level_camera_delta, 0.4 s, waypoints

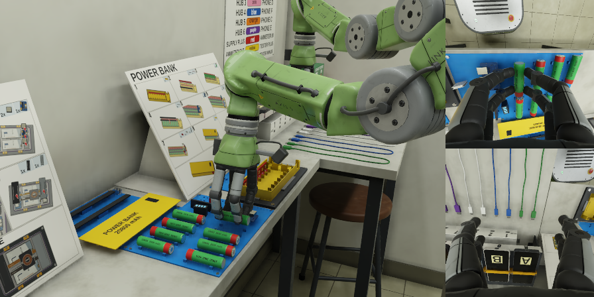R 233 276 1338, 0 100 0, -32 0 -95, 126, tips 18 -74 147, 18 74 147, -18 74 147, -18 -75 146. L 28 386 788, -7 98 -16, -41 -17 -89, 13, tips 19 13 146, 18 -15 146, -18 -15 146, -18 13 146. Base. Camera 420, 1 31 95, 100 -3 0

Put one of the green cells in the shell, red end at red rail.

R500500500t500500500i500500500m500500500r500500500 L525477568493500503488t500489495i500517493m500515494r500487494 B500500500
